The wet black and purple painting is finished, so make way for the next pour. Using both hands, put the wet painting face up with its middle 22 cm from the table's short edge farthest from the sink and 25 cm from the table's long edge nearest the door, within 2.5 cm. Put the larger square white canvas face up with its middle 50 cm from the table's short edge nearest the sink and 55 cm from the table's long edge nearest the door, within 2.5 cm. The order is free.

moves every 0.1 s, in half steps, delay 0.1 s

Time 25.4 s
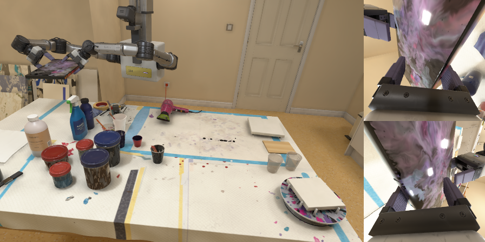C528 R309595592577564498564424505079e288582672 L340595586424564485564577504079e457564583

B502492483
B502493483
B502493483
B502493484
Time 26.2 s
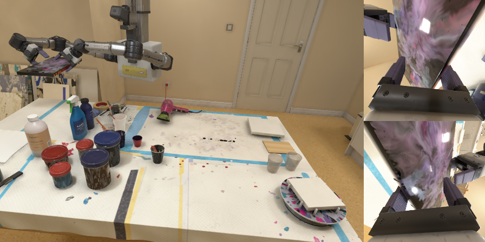C528 R293595606576564490564424499079e280582688 L324595596423564493564577498079e439564582

B500498494
B501499497
B501498497
B501496492
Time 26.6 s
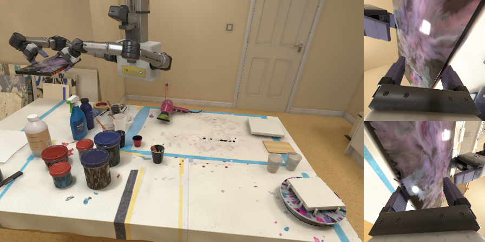C528 R291595609576564489564424498079e280582690 L322595598423564494564577497079e437564582

B501495485
B501497483
B501500488
hold
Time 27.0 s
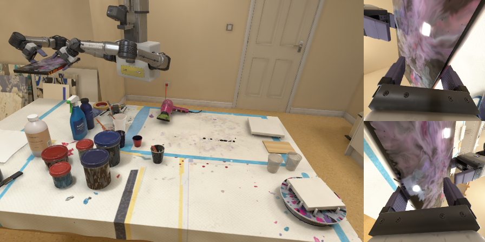C528 R287595614575564487564424495079e278582695 L317595602423564497564577495079e432565582

hold
hold
hold
hold
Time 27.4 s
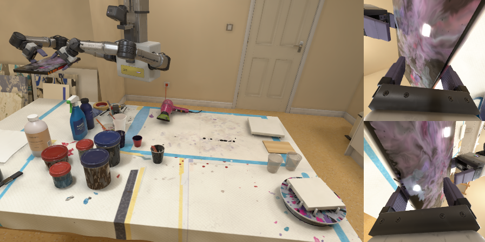C528 R287595614575564486564424495079e279582696 L317595603423564497564577494079e431564582

hold
hold
R494500489 L493500488
R487502474500502500500 L486502473500502500500
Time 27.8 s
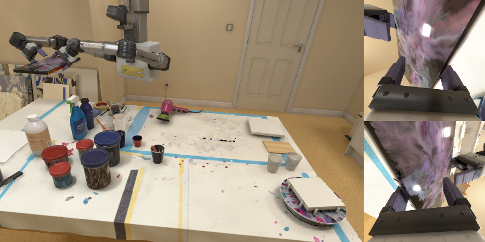C528 R287595614575564486564424495079e279582695 L317595602423564497564577494079e431565582

R481512459 L480510458
R475524451500502500500 L473524450500502500500
R473546450500504500500 L471544447500504500500
R476564450 L472564448
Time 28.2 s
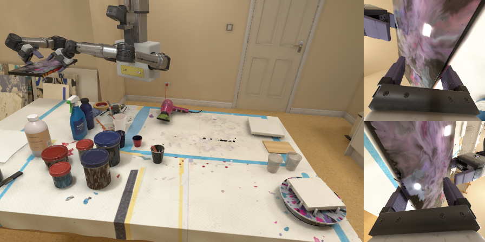C528 R283597607575564485564423494079e280582688 L313597595423564498564576493079e429570581

R480580458e508524455 L478578456e485556497
R484586467500502500500e507526464 L483584465e483552498
R489588476 L486586475501502502500e490552497
R492586483 L489584483
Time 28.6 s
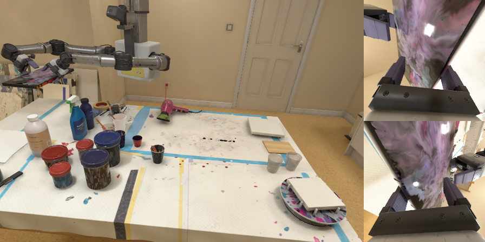C528 R278613598575564484564423493079e281587678 L308613585423564500564576492079e425582580

R496586488 L493584488
R497584490 L494582489
R497582492500502500500 L495580494
R499582496 L496580495e494544505
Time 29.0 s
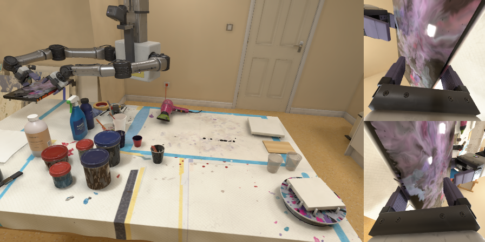C528 R276631595575564484564423493079e282595674 L306631582423564501564577492079e423594580

R499580498 L498578497e492538506
R500578500 L499576498
R500578497 L499576498
R502576499 L499576498
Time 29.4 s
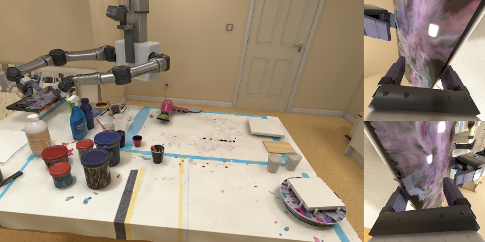C528 R276648595575564483564423492079e283603671 L306647581423564501564577492079e422603581

R500572500 L499570498
R500566500e513544487 L498564501500500500500
R502550499e511536491 L498550501
R502534499 L500534500
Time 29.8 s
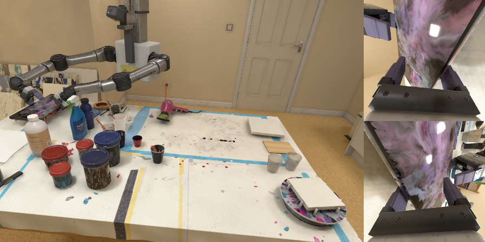C528 R276663595575564483564423492079e285612668 L306663581423564501564577492079e420613583

R502516499 L499516498
hold
R500498500
hold
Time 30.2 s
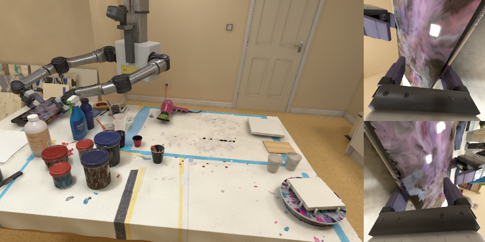C528 R276668595575564483564424492079e286615667 L306667581423564501564577492079e420616584

R500498500 L500498500
R490498500 L509498498e507490492
R480498503 L519500498
R474498513 L526500505
R476498524 L529496518
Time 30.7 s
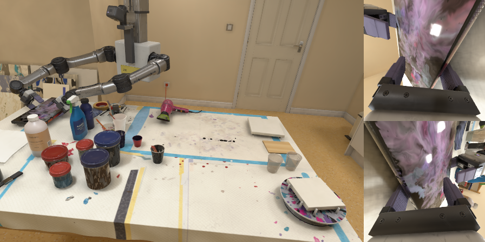C528 R274667595575564483564423492079e287616665 L308667581423564501564577492079e422615583

R476490534 L529488528
R481478538 L526478533
R485454542 L522456538
R490432549 L519434546e518460484
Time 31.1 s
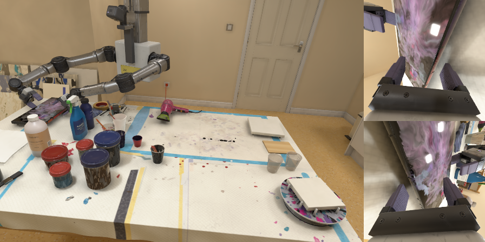C528 R270665601575564483564423492079e285614670 L314665586423564501564577492079e427612578

R492416555 L516420553e515450486
R493412559 L517412555e511450489
R493408556 L519410554
R495404552 L518404549
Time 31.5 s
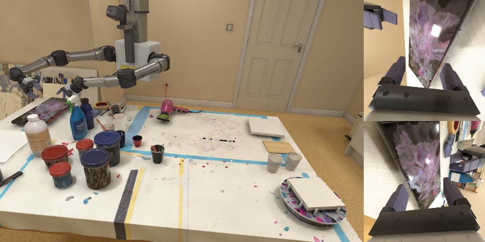C528 R268649612575564483564424492079e279605687 L318649597423564501564577492079e431603575

R499400534e492456545 L513402533e506434498
R508398514 L515400513500502500500e513424497
R533408494500502500500 L538408493
R562428485499504498497 L564426481500504500497
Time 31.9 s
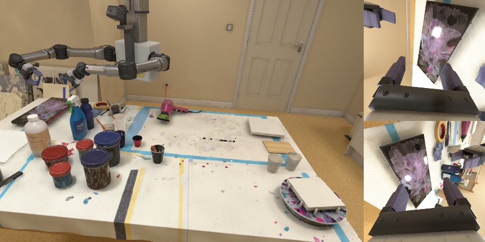C528 R268628620574565483564424492079e277597697 L322628604423564501563577492079e433590574

R585450482499506498500 L587448475500506500500e588464469
R592466479499506498500 L595466472500506500495e596474471
R596476476499506498500 L599478468500506500500e603486473
R597486475499506498494 L601486467500508500500e611492477
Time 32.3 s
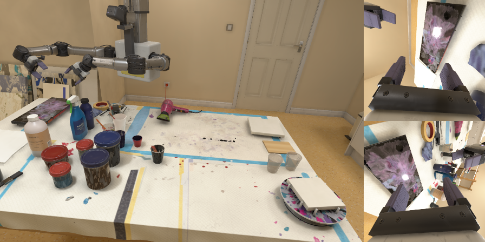C528 R284616616574564480564424490078e277594702 L338616599423564503563577489079e450581568

R600492475499508498500 L605494466500508500500e613500483
R600496475500508500500 L605498466500506500496e614504490
R598498476500506500500 L604500467500506500500e616508496
R600502475499506498496 L604504467500506500500e612510504
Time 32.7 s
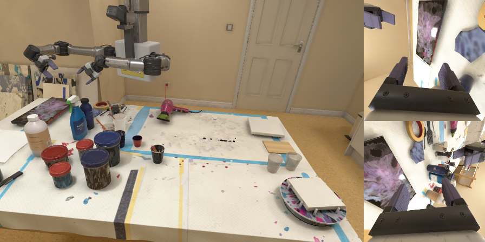C528 R304613611573564476563424487072e277593703 L360613592423563506562577486070e473581564

R598504476499506498500 L603504466500506500500e614514510
R592504479499506498500 L597506468500506500497e606516516
R572502482500506500500 L577504475502506499500
R551500488500504500500 L555504483502504499500
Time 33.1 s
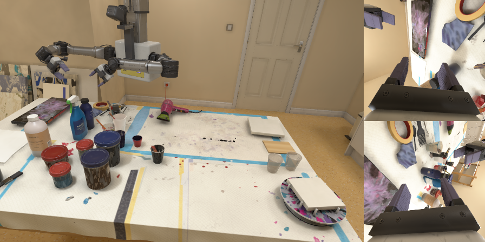C528 R327614605572564472562423484068e277592697 L383614584423563510561577483067e501584566

R528498493 L528502491
hold
hold
hold
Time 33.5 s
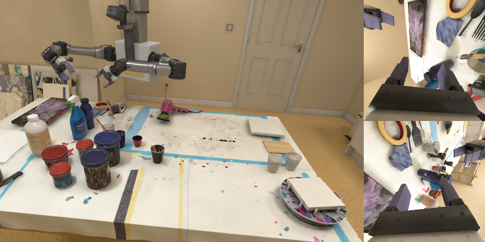C528 R332614603571564471562423483068e278592695 L389614582423563511561577483067e505585567

L500500500
B498503501
B496510504
R501502502 L501500502 B494518507
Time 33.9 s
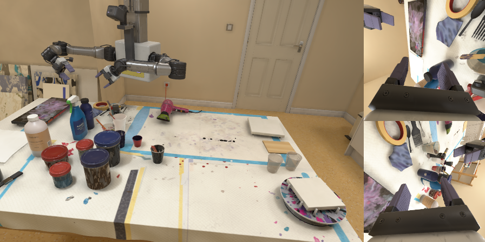C528 R333614603571564471562423483068e279592695 L390614582423563511561577483067e507585567

B491525510
B488532512
B487538514
B486544517
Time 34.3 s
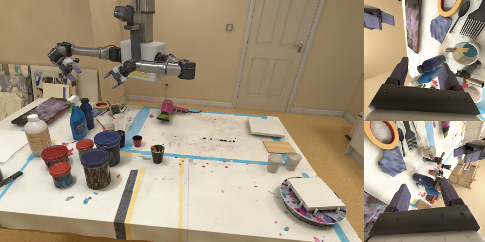C528 R347614600572564473562423485068e288592691 L404614580423563509562577485067e519585569

B484550519
B482555521
B482560522
B483564524
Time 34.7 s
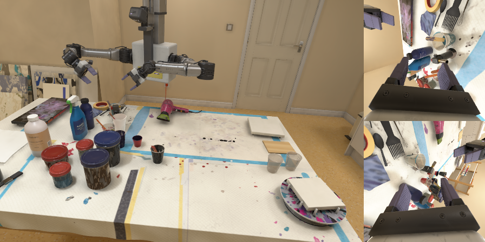C528 R376614593574564478563423489068e310592681 L434614577423563504562577488067e547585572

B483567525
B483570526
B485572526
B486572526
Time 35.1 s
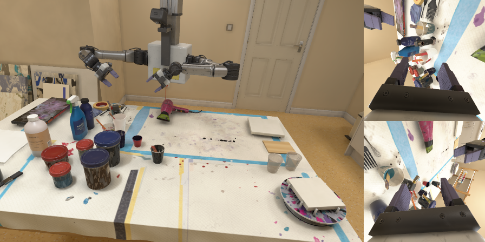C528 R413614585575564483564423494068e340592668 L472614573423563499563577493067e584585576

B487571526
B489571526
B491569525
B492566524
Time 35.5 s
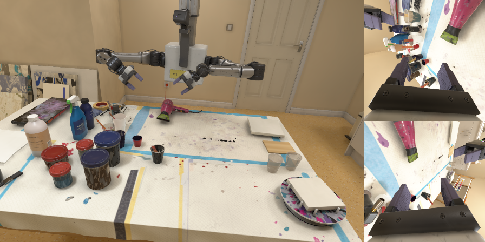C528 R451614576576564489564423499068e372592654 L511614569423563493563577498067e623585581

B494562523
B496558521
B497553519
B497547517
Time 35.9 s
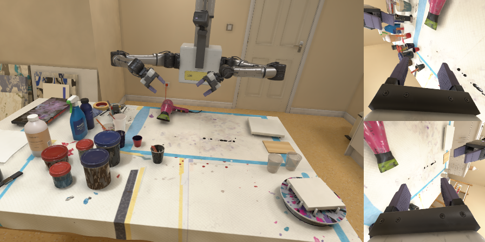C528 R485614569577564494564423503068e402592642 L545614566424563487564577502067e657585586

B498541515
B499534512
B500526510
B500518507
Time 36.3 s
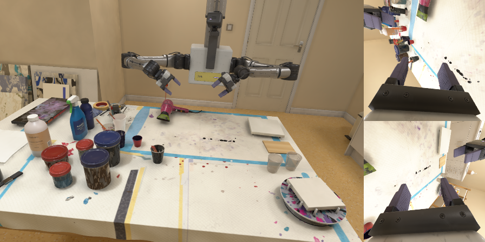C528 R506614566577564497564423505068e421592634 L566614565424563484563577505067e679585590

B500511504
hold
hold
hold
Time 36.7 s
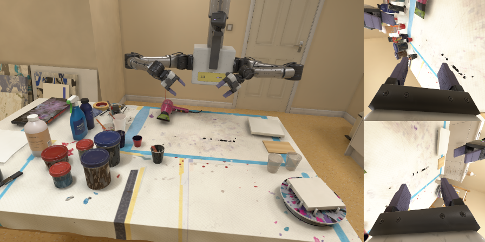C528 R511614565577564498564423506068e427592632 L571614565424563484563577505067e685585591

hold
hold
hold
hold
